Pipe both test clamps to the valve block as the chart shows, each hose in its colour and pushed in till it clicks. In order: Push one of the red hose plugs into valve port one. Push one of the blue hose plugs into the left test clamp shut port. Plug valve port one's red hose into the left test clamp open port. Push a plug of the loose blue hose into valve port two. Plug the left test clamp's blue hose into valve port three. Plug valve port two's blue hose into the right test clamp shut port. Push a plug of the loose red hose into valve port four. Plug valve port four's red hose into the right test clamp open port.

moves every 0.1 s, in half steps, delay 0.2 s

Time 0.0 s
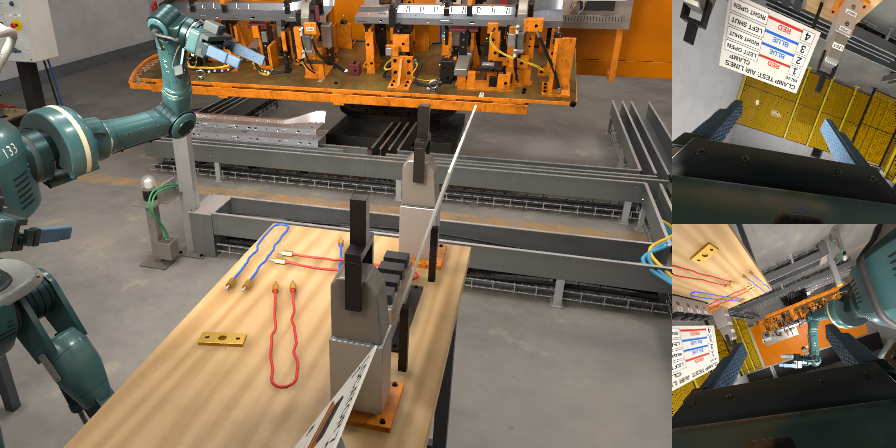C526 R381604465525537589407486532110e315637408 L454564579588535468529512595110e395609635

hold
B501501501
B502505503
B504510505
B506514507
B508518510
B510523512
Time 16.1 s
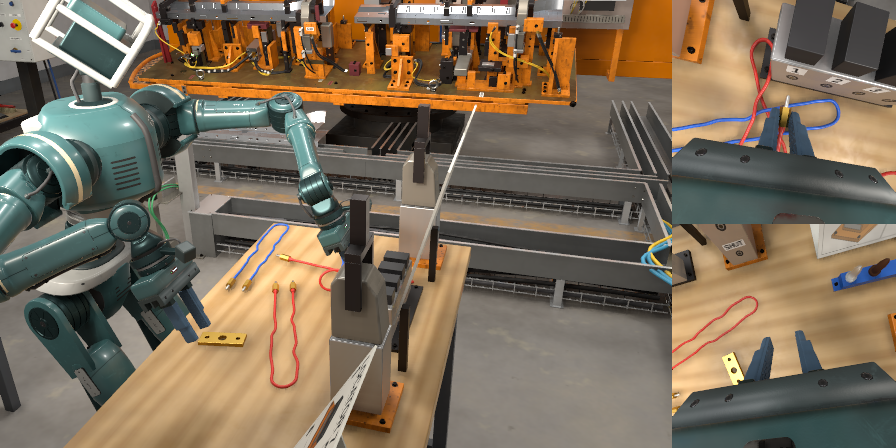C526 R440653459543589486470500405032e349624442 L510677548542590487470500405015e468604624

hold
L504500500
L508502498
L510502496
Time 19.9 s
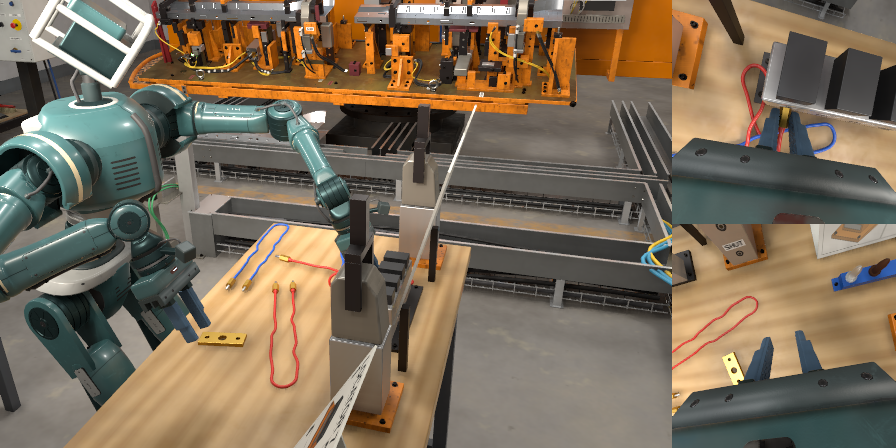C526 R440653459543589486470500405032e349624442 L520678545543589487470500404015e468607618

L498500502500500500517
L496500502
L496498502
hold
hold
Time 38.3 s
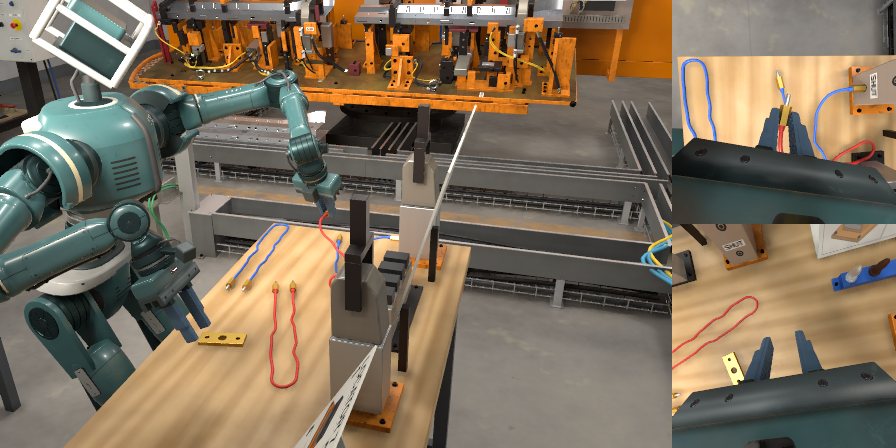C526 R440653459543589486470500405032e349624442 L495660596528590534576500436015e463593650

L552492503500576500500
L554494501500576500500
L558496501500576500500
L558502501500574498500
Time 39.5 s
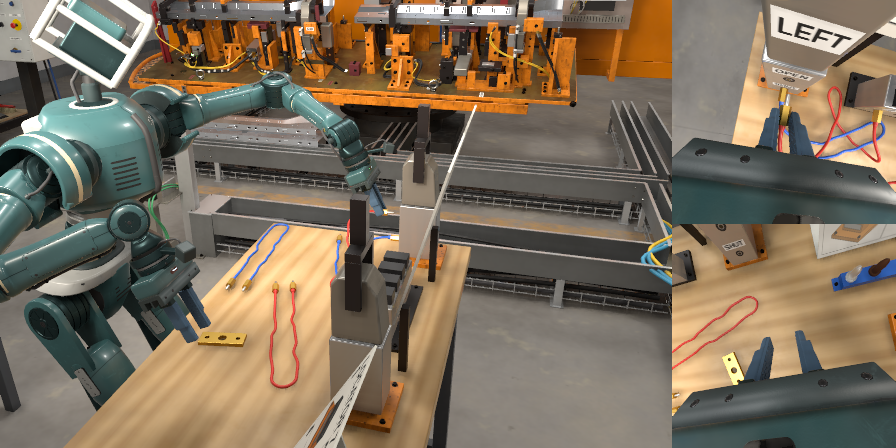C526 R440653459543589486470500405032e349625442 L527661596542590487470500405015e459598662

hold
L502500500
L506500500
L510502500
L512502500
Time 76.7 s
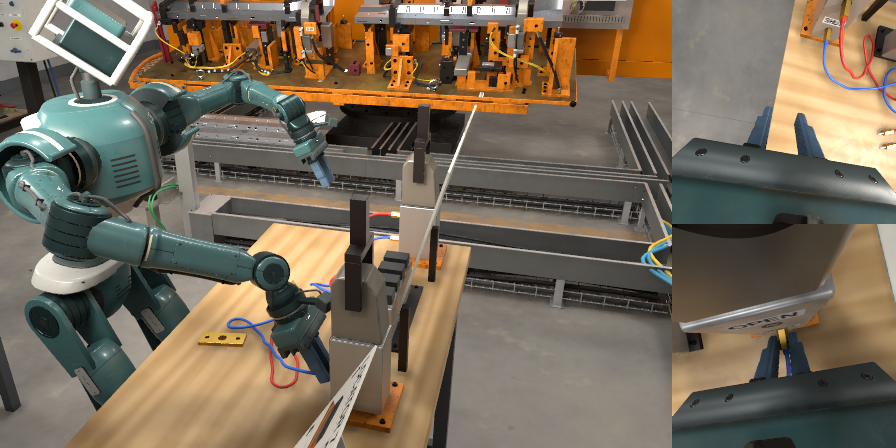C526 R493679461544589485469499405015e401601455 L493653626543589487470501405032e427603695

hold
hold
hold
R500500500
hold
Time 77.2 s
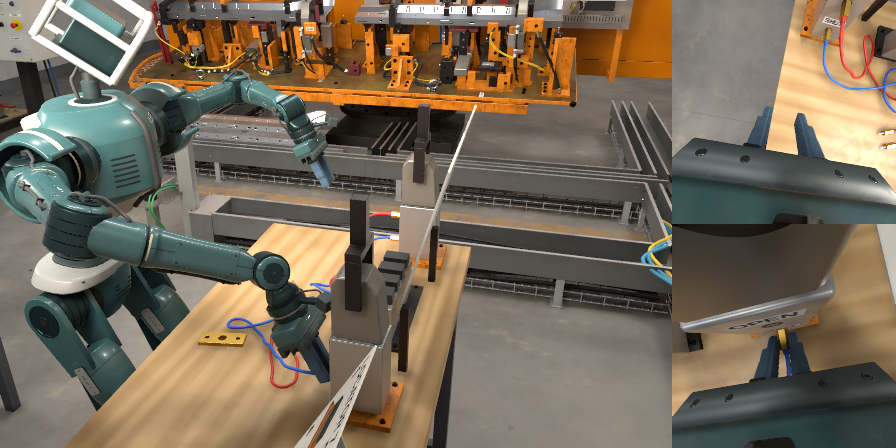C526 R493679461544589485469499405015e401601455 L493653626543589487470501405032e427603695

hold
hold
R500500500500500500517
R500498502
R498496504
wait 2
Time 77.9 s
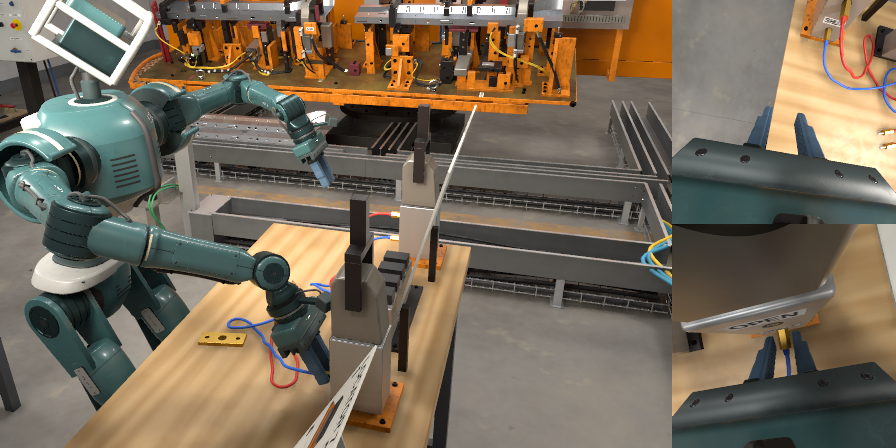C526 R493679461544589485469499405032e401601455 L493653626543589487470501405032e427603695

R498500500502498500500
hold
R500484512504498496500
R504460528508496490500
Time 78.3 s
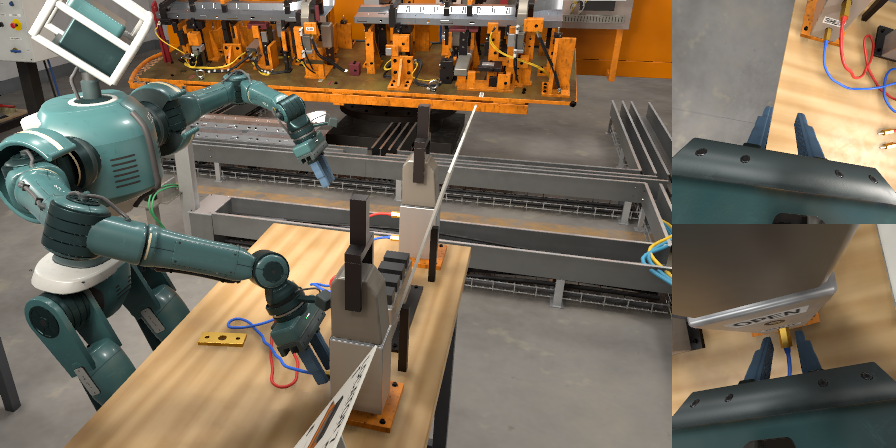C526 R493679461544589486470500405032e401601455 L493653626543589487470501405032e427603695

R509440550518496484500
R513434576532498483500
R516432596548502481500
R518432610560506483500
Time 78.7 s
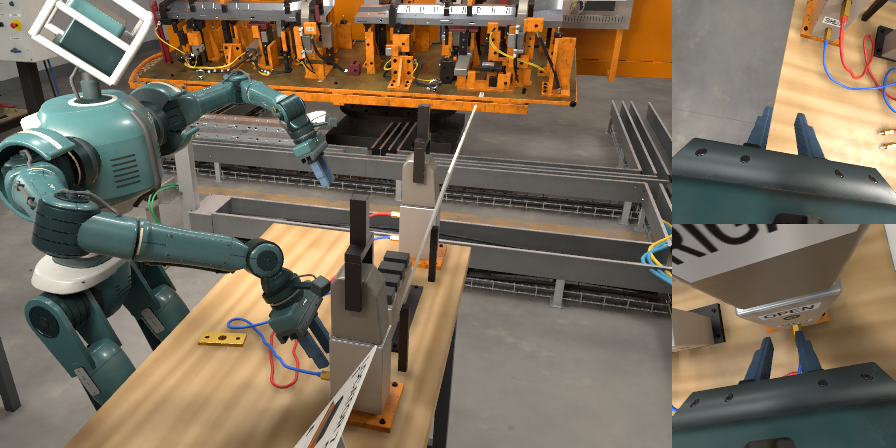C526 R494669469551586496473512405032e397599452 L493653626543589487470501405032e427603695

R516430612568512485500
R516424610572514489500e498508498
R516420602572514491500
R518414594574516493500
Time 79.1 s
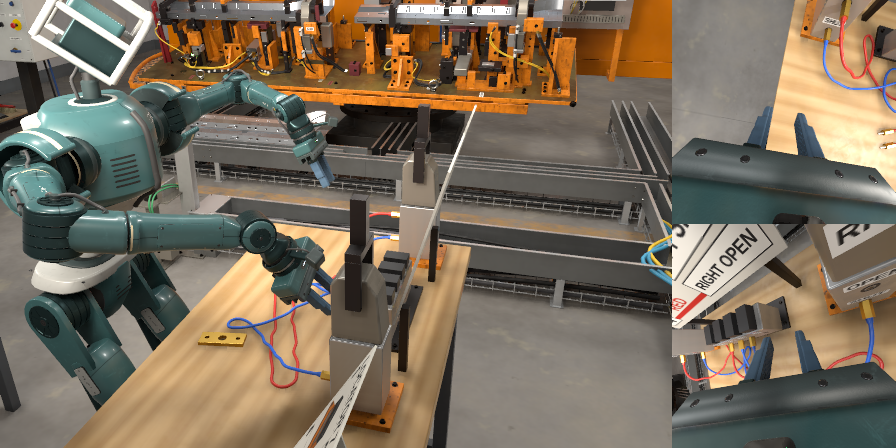C526 R497656490561575525471550418032e395600451 L493653626543589487470501405032e427603695

R515412584576518499500
R515410574578520501500
R517410562580522505500
R519410550580522509500
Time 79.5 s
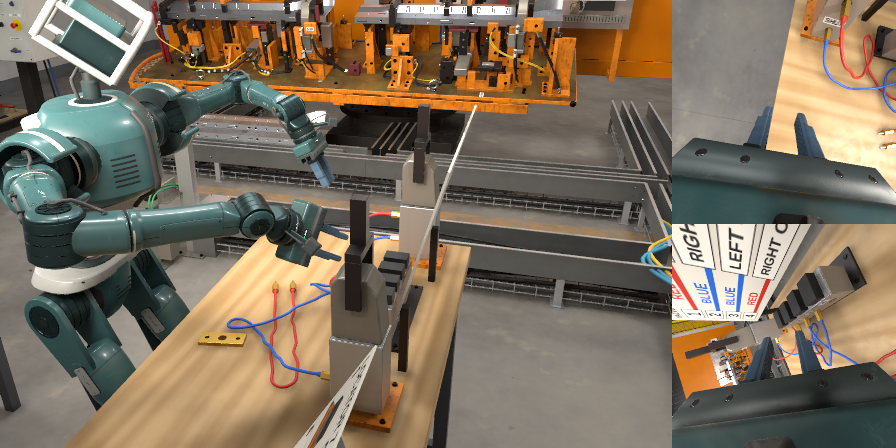C526 R501635512569548554465588468032e395604451 L493653626543589487470501405032e427603695

R521416536580524513500
R524422524582526515500
R526432512580528519500
R528446502580526525500
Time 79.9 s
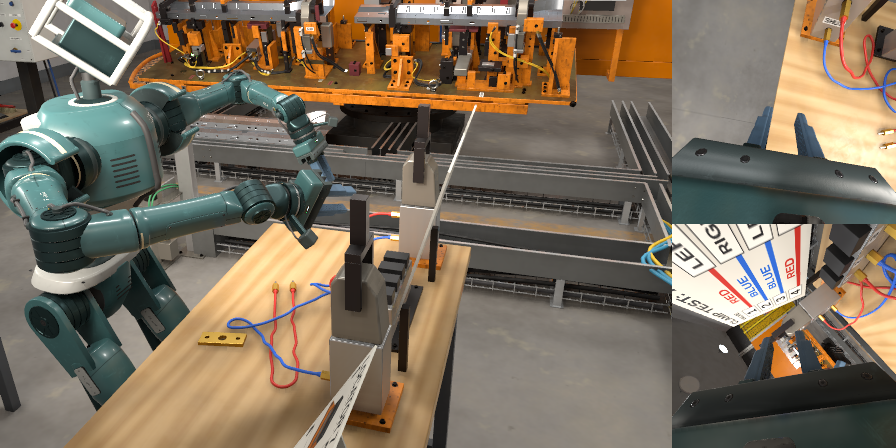C526 R505616522578518560457585530032e398603453 L493653626543589487470501405032e427603695

R528460494577528529500e516456516
R528478486577530531500e514460516
R528494481575530535500
R526510480573528539500
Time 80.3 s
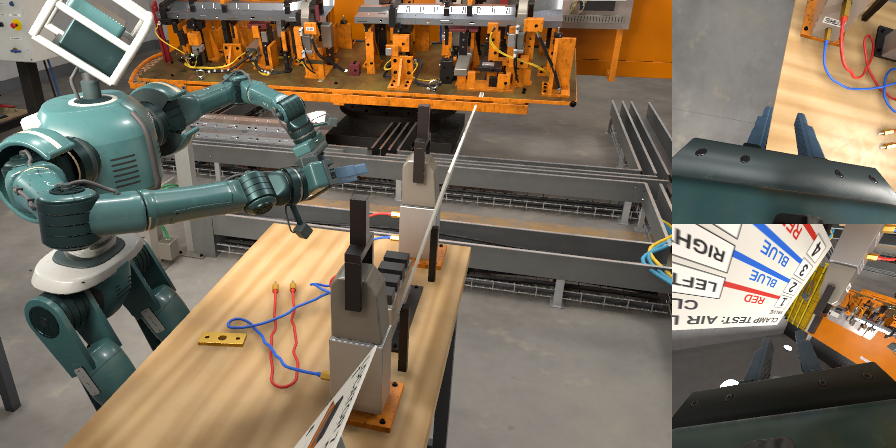C526 R511606522586503551455550574032e400596455 L493653626543589487470501405032e427603695

R522526480571530543500
R516542482569530547500
R510558488565530549500
R502570494563532553500
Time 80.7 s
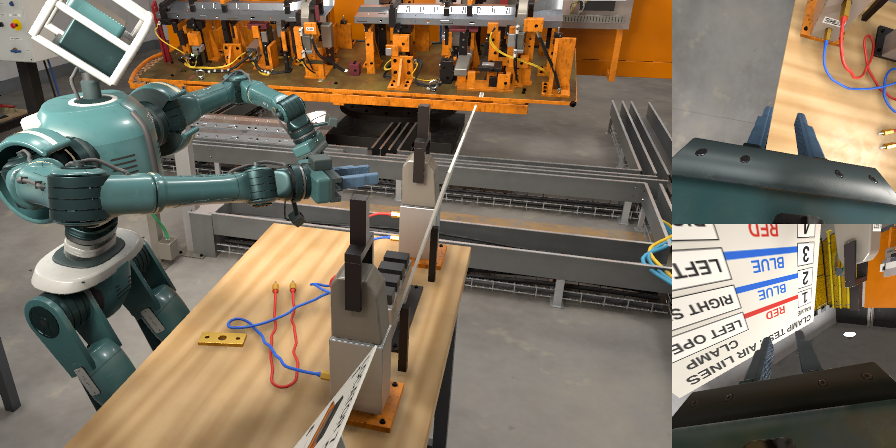C526 R517609517595508530472482594032e404588460 L493653626543589487470501405032e427603695

R492582502559530555500
R482588510555530557500
R472594517553528561500
R462594525549528563500e519472534
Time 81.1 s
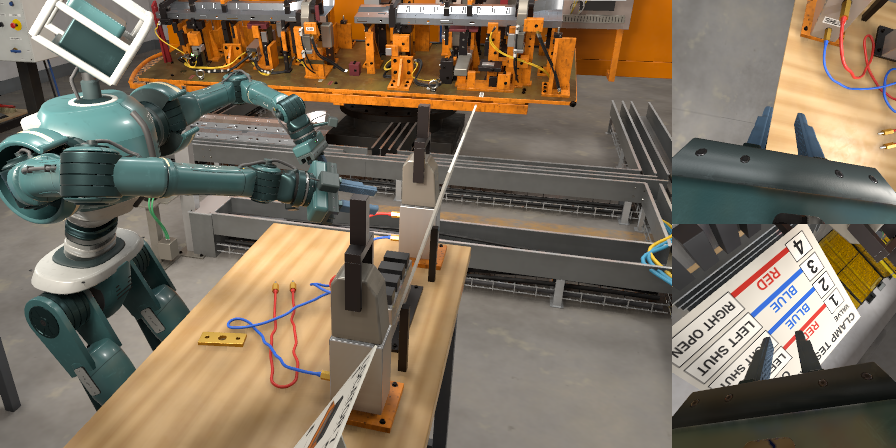C526 R517623516593531519504441581032e407583464 L493653626543589487470501405032e427603695

R449592533545526565500e518496522
R437592541543524565500
R427588547541522567500
R419580551537522569500
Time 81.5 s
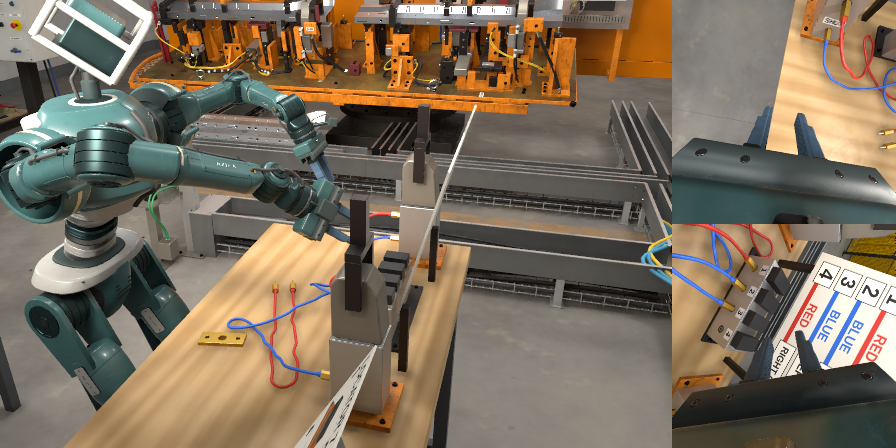C526 R508643521574564518549429551032e411579470 L493653626543589487470501405032e427603695

R413572556533518571500
R407564558531516571500
R407552554529514569500e516544504
R415540548525512562500e514538506
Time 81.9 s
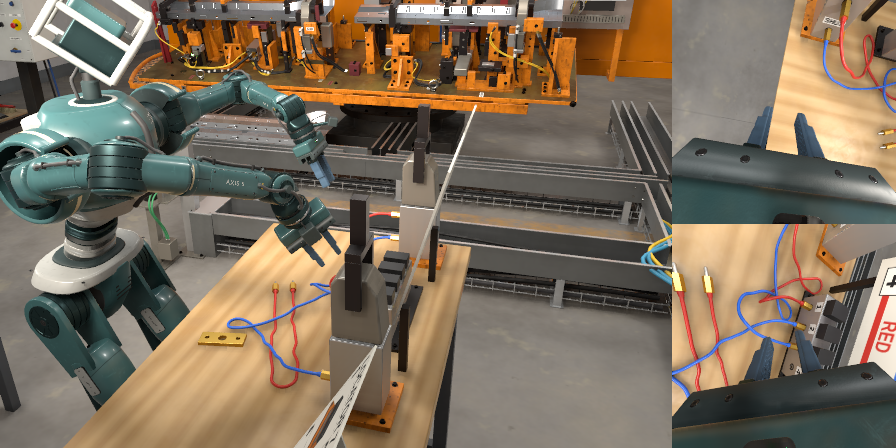C526 R491660532539587529586454523032e415586472 L493653626543589487470501405032e427604695

R439536539519510546500
R470538527513508530500
R490534516508504516500
R498522508504502508500
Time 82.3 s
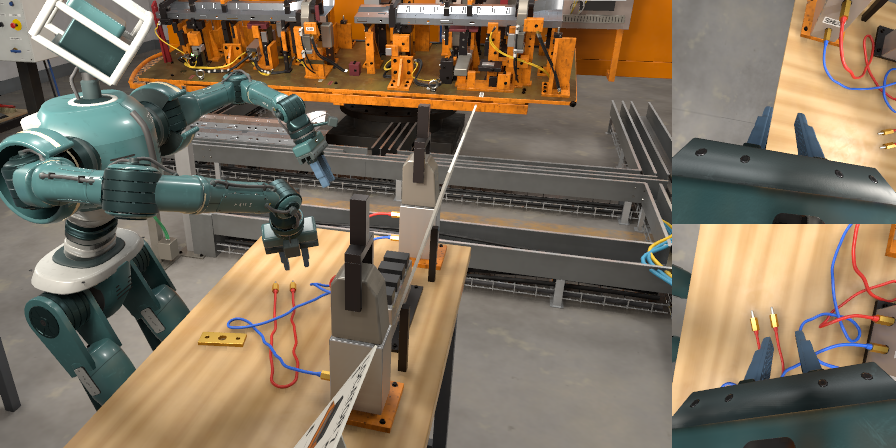C526 R473671543501590544600495508032e419597473 L493653626543589487470501405032e427603695

R498510502
hold
hold
R500502500500500500494
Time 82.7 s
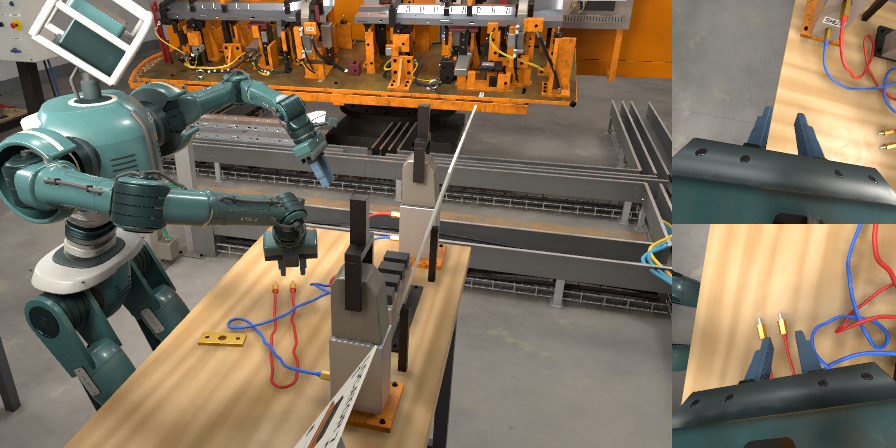C526 R472675545496588547600501506032e420600474 L493653626543589487470501405032e427603695

R498514504
R496528508
R496540512
R496542516500500498500e508520510
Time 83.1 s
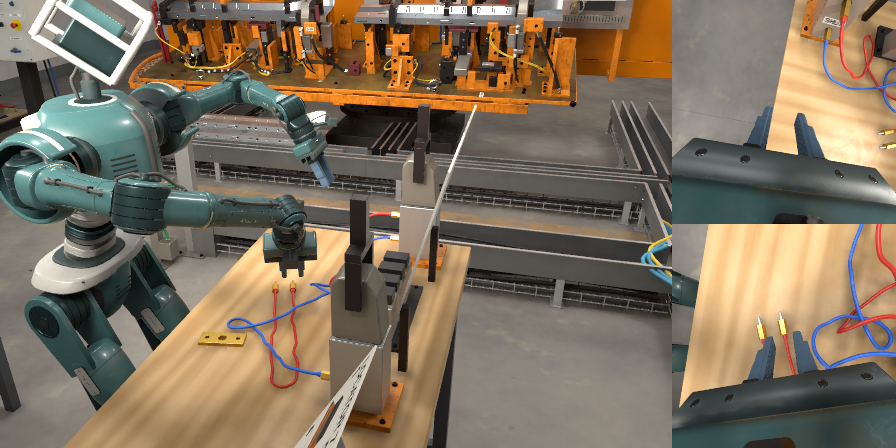C526 R471678545496588547600501507026e420602475 L493653626543589487470501405032e427603695

R496538518e508516512
R498530514e508512512
R500522510e506508508
R500512506
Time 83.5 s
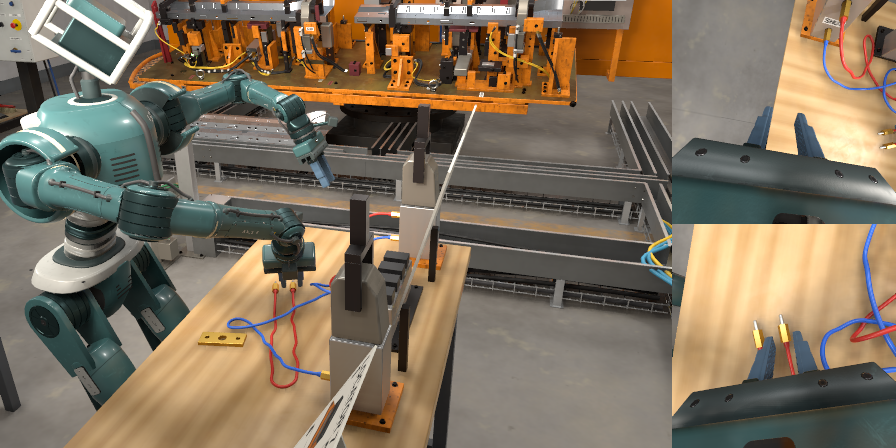C526 R471685548497588547600500507026e421605476 L493653626543589487470501405032e427603695

R500504502
hold
hold
hold
R500504500
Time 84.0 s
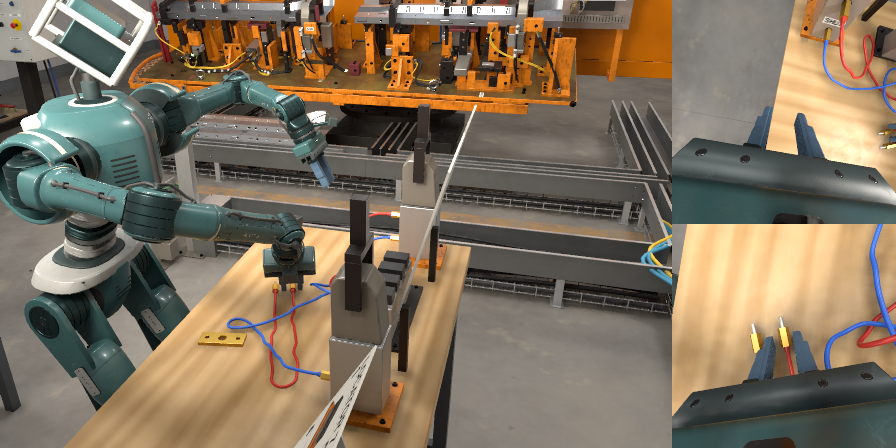C526 R471687549497588547600500507026e422607478 L493653626543589487470501405032e427604695

R500510500
R500512502502500500500
R500512502
R500500500500500500500
hold
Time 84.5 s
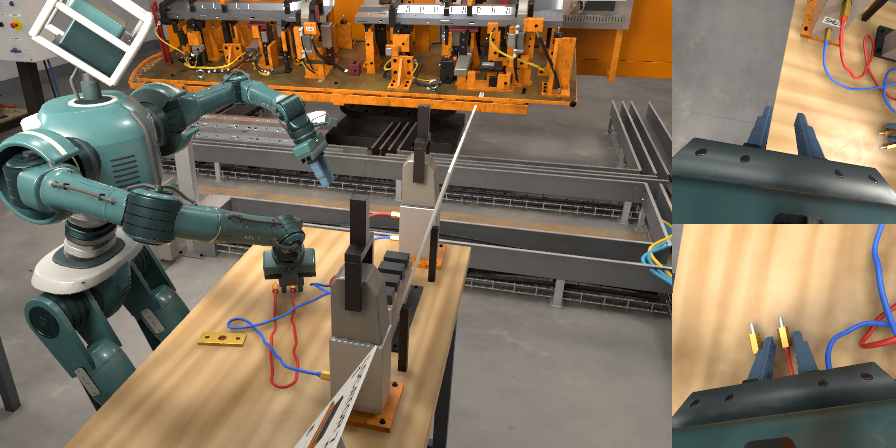C526 R471689549497588548600500507026e422608478 L493653626543589487470501405032e427604695

hold
hold
hold
hold
hold
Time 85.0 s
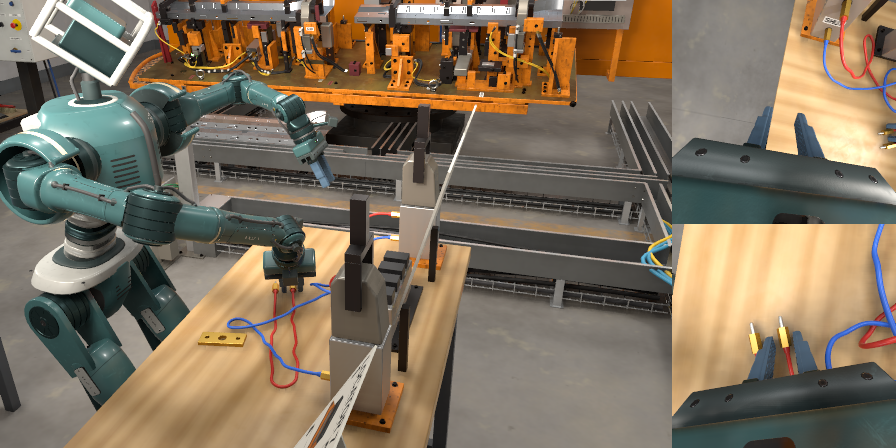C526 R471689549497588547600500507026e422608478 L493653626543589487470501405032e427604695

R500500502500500500474
hold
hold
hold
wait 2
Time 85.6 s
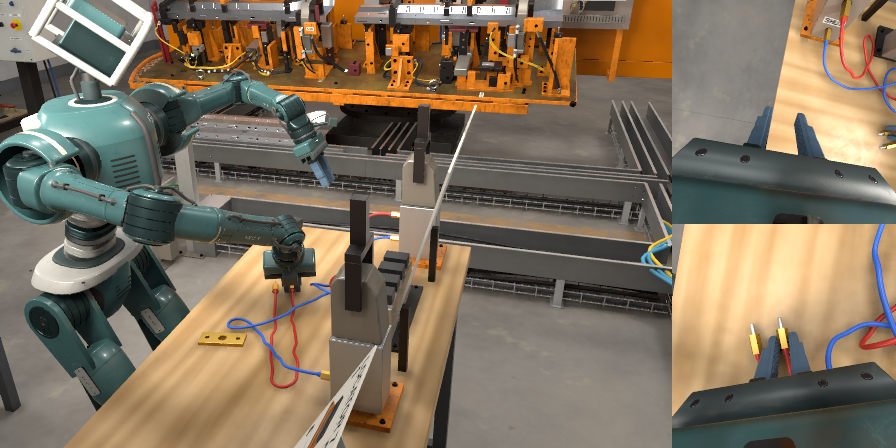C526 R471689550497588547600500507015e422608478 L493653626543589487470501405032e427604695

R500484498
R500468496500502500500
R506452490500516500500
R510444484500532500500
R516446476502550500500e478436478
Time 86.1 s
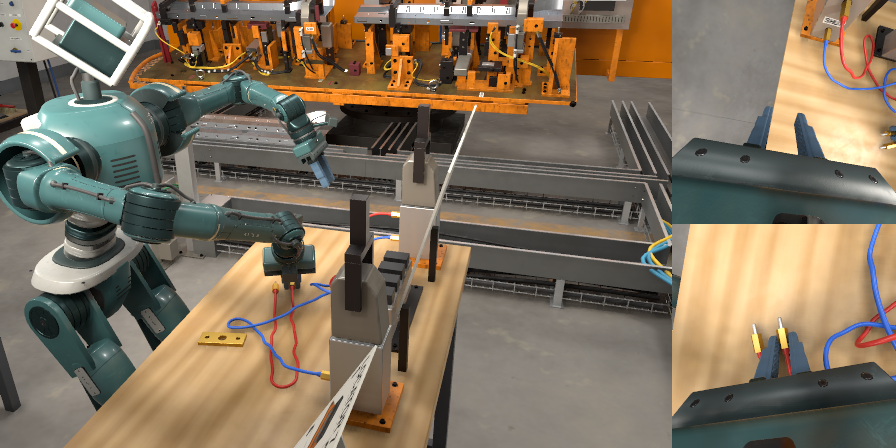C526 R471684549498588547600500505015e421604476 L493653626543589487470501405032e427604695

R521456468502564500500e478426486
R523466464502570502500e482424498
R525476462500572502500e486434506
R525484460500572502500e490448510
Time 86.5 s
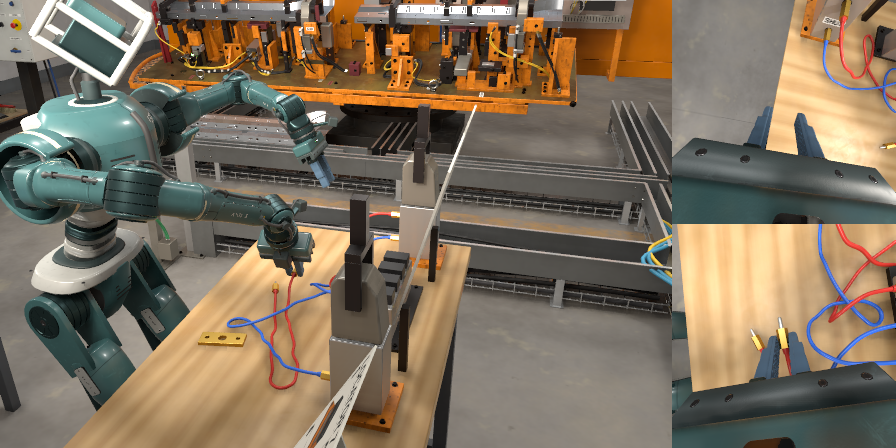C526 R475674543517588544594500465015e417589473 L493653626543589487470501405032e427604695

R525490458502572502500e492466508
R527494456502572500500e496486502
R529498457500572500500e500510494
R531504455500574502500e504530490
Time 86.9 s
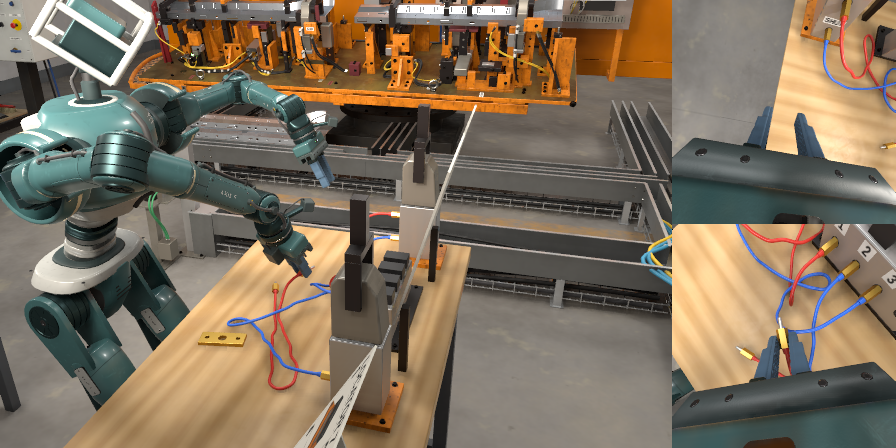C526 R480671535537588530563500422015e415582474 L493653626543589487470501405032e427604695

R533508453502574502500e510538496
R537512451502574500500
R541516451500570500500
R545520455500562500500
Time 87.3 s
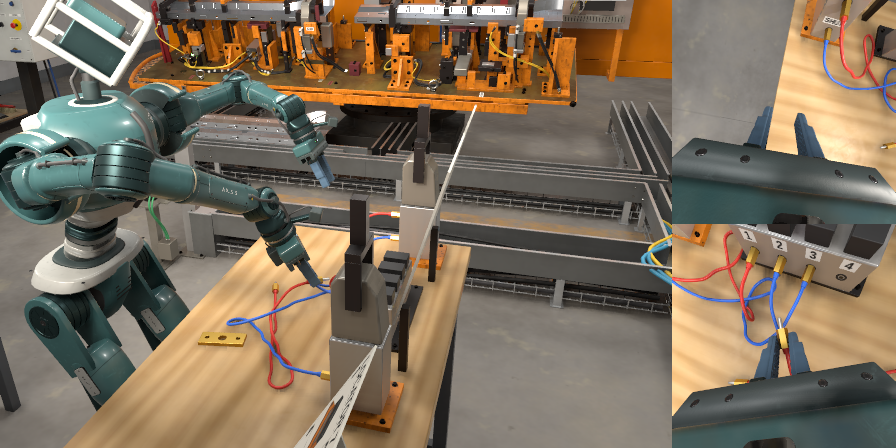C526 R487672525546588506513500401015e417588474 L493653626543589487470501405032e427604695

R545524461500550500500
R541524471500528500500e520522524
R532518481e512518514
R522512488e506510508
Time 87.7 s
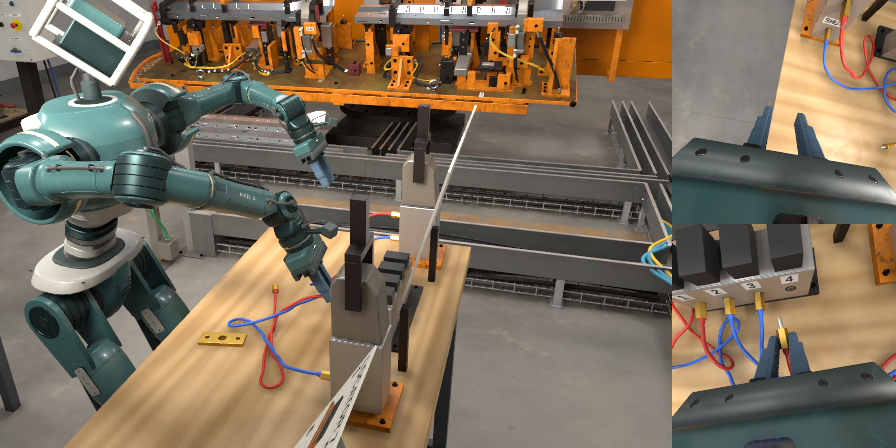C526 R496676516545588487474499403015e421592479 L493653626543589487470501405032e427604695

R512506496
R506502500
hold
R500500500
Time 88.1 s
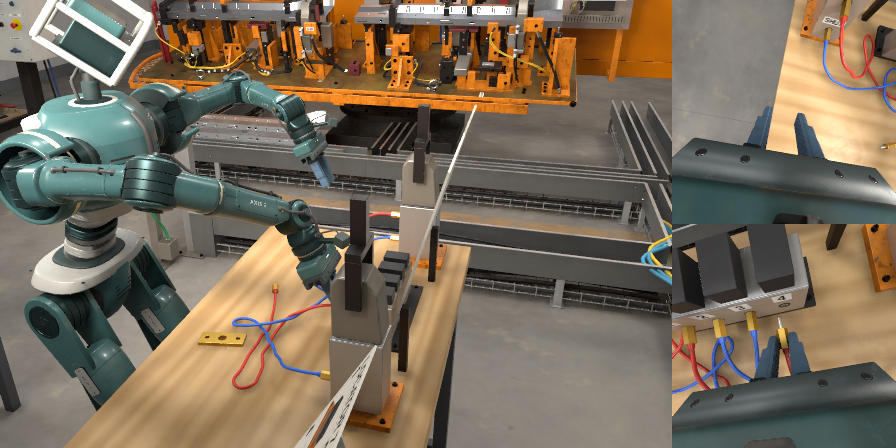C526 R501679513545588486471499404015e423595481 L493653626543589487470501405032e427604695

hold
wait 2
R502500496500502498500
R504502490
R504502488
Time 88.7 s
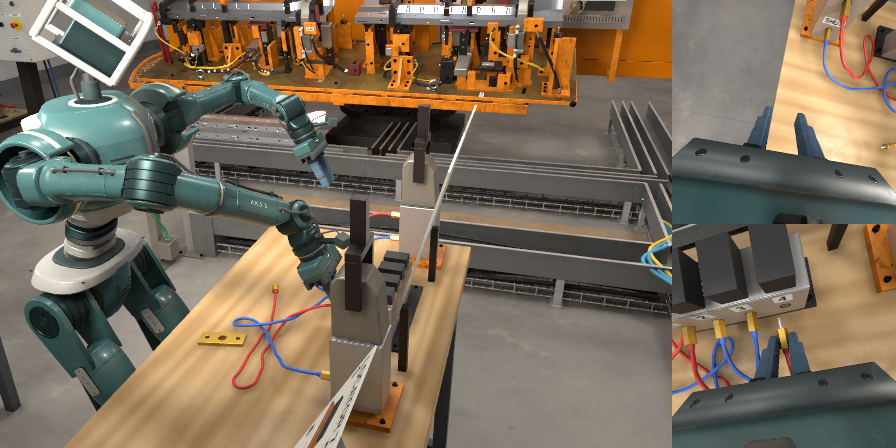C526 R501679513545588486471499404015e423595481 L493653626543589487470501405032e427604695

R506502488
R506502490
R506502492
R508500494
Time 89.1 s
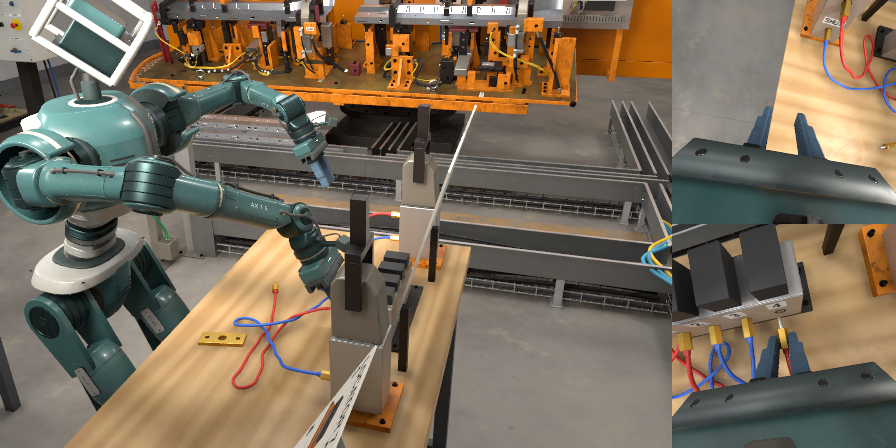C526 R502679511545588485470500405015e423596481 L493653626543589487470501405032e427604695

R510500496
R512500498
R512500498500500498500
R512498498
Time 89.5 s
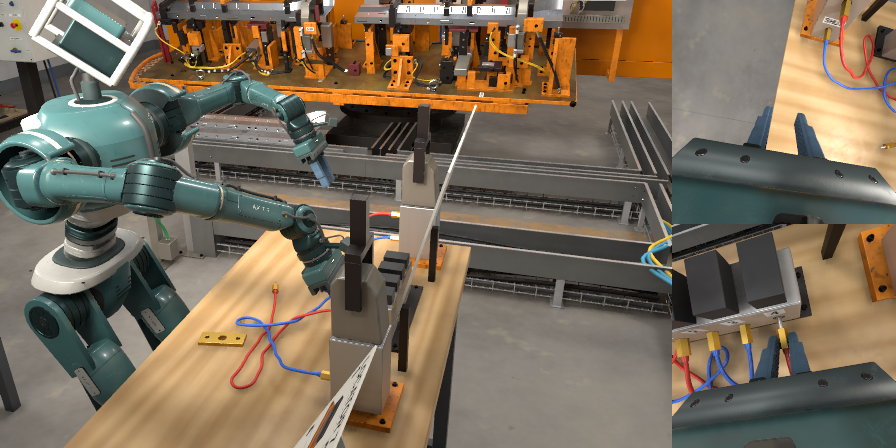C526 R504679510545588485470500405015e423597481 L493653626543589487470501405032e427604695

R512498496
R514498496
R516498496
R516498496
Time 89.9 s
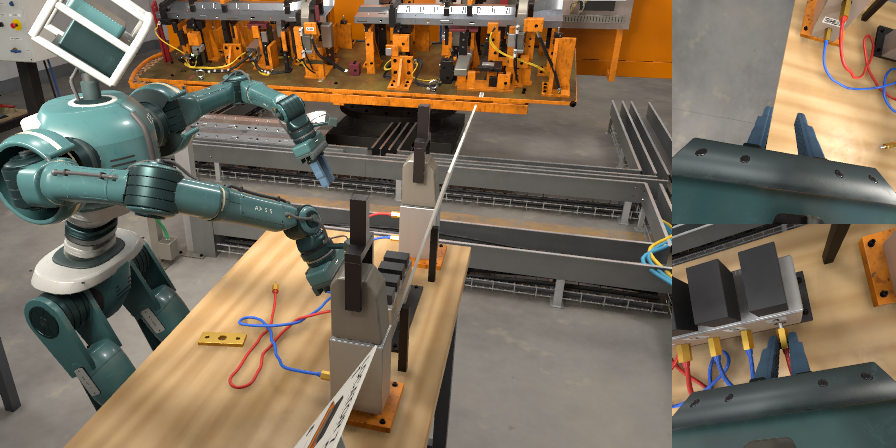C526 R506679509545588485470500405015e424598482 L493653626543589487470501405032e427604695

R518500494500500498500
R522500494
R522500494
R502500500500500498500
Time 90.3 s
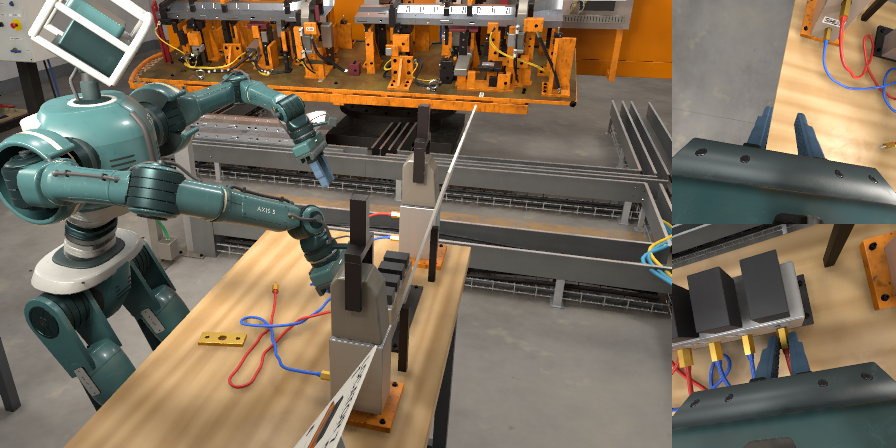C526 R507679509544589485469500405015e425599483 L492652626543589487470501405032e427604695

hold
hold
hold
hold
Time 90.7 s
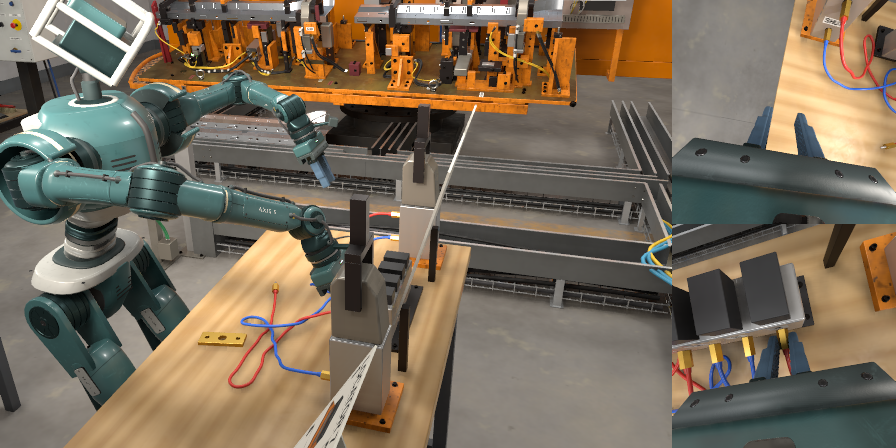C526 R508679509545588485469500405015e424599482 L493653626543589487470501405032e427604695

hold
R500498502500500498500
R496498502
hold
hold
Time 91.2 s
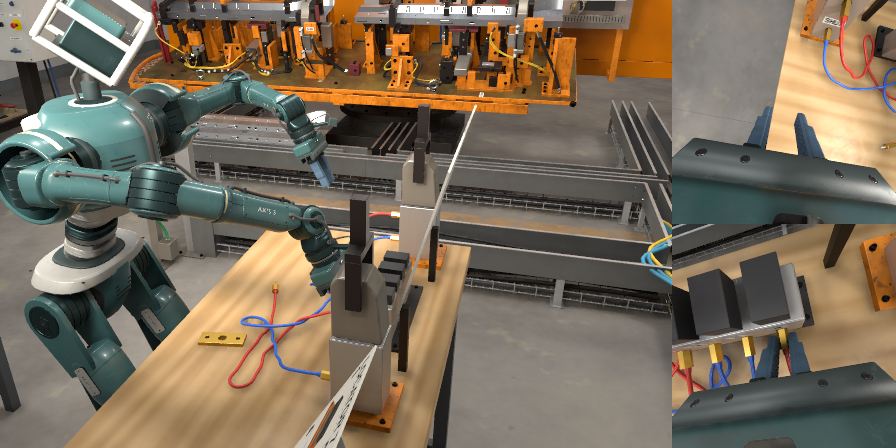C526 R508680509545588485469500405015e424599482 L493653626543589487470501405032e427604695

R498498500
hold
hold
hold
R500500500
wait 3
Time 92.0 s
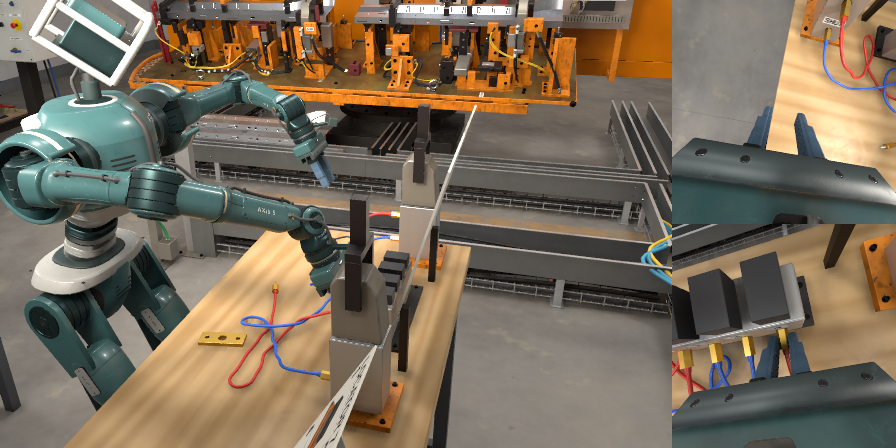C526 R508680509545588486469500405015e424599482 L493653626543589487470501405032e427604695

R500500500500500500517
R498500500
R496500502
hold
hold
